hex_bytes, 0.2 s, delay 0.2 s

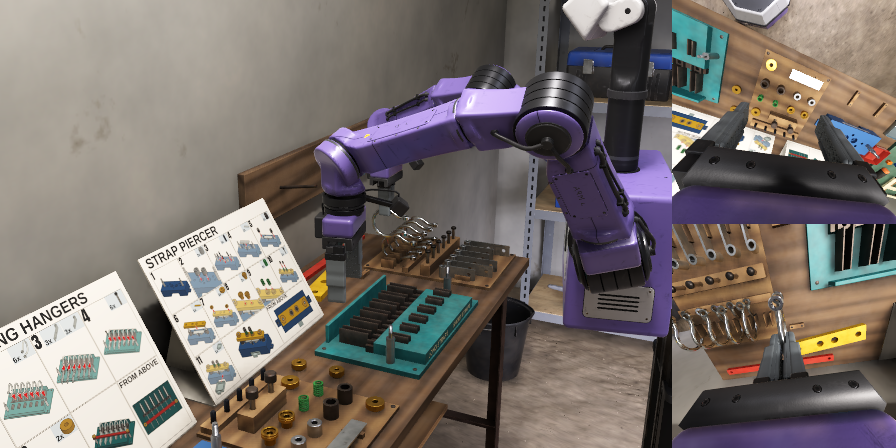R 116 589 1836, 0 100 0, -45 0 -89, 8. L 7 498 1167, 0 100 0, -26 0 -96, 94. Base. Camera 759, -1 32 95, 100 2 0

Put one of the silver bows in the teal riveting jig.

889A417FE800800800F13800800800800800800000800800800
